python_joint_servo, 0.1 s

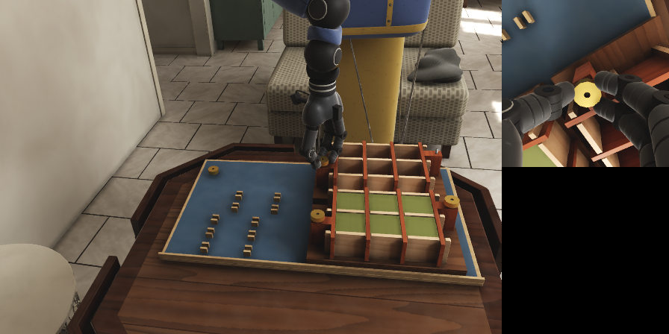R joints 103 29 -115 91 -71 11 8, 838 -162 871, 0 0 -100, -81 59 0, 18, tips 0 -22 176, 15 18 177, -15 20 177. Torso joints 653. Camera 1769 -151 1493, -81 -16 -57, -14 99 -8
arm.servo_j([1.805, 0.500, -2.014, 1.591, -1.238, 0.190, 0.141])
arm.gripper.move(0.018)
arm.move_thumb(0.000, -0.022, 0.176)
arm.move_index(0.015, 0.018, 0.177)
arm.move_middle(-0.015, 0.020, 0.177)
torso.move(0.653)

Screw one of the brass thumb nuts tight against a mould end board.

arm.servo_j([1.774, 0.512, -1.962, 1.587, -1.278, 0.165, 0.554])
arm.gripper.move(0.003)
arm.move_thumb(0.000, -0.016, 0.174)
arm.move_index(0.015, 0.017, 0.177)
arm.move_middle(-0.015, 0.018, 0.176)
